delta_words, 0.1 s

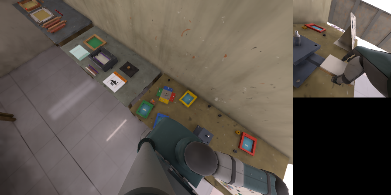R 428 950 -130, 27 94 20, 74 -8 -66, 39, tips 16 9 125, 16 81 125, 6 45 63. Base. Camera 1850, 0 93 36, 100 0 0

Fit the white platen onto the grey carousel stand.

R right 0 tipaway 0 open 11t500493500i500509500m500500506
